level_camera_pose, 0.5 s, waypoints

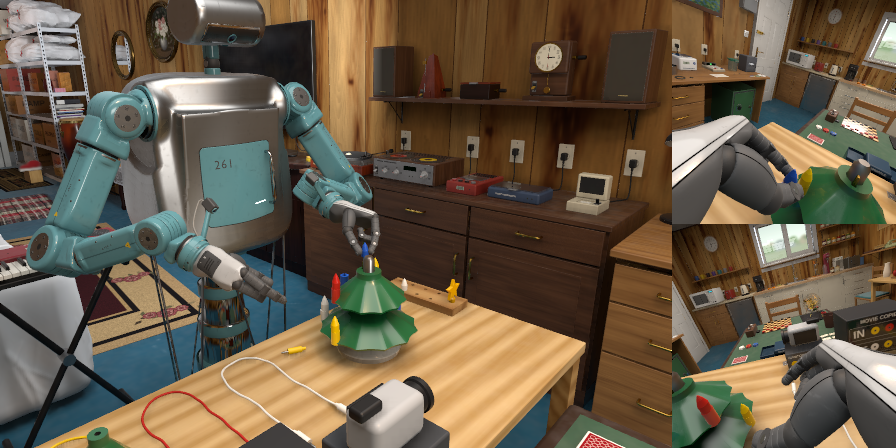R -117 362 798, 75 57 33, 40 0 -92, 41, tips 16 8 124, 15 86 125, 6 43 74. L 57 353 977, 7 57 -82, -100 1 -9, 3, tips 15 -33 124, 16 -57 126, 7 -44 63. Base. Camera 1345, 0 29 96, 100 2 0
R471590449575557533540500408041t500500500i500500500m500500500 L514588494507557418400501491003t500500500i500500500m500500500 B500500500

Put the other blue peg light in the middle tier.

R471590449575557533540500408042m500500499 L503587481496558418400501506000t501487496i502512496
